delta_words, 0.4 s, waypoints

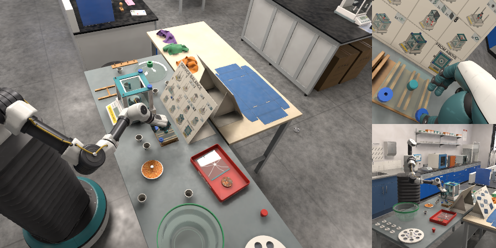R -79 1009 803, 1 100 0, 92 -1 39, 38, tips 15 20 125, 24 73 125, 6 73 126, -10 40 66, -21 39 59. Base. Camera 1123, 5 76 64, 100 -6 0

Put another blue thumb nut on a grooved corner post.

R right 6 down 23 near 21 ccw 4 tipleft 1 close 1t500500500i500499500m500500500r500499499l501500500 B500500500
